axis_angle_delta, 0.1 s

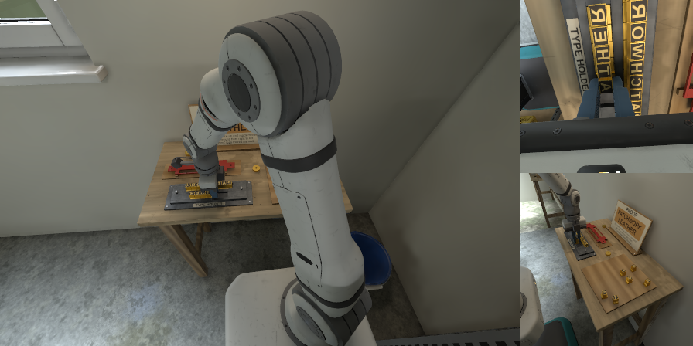R 428 248 837, 1 0 -100, 100 -4 1, 15. Camera 1 141 1419, 64 -7 -76, -11 -99 0

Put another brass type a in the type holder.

position: 0.0 0.2 -0.4; gripper: 0.0
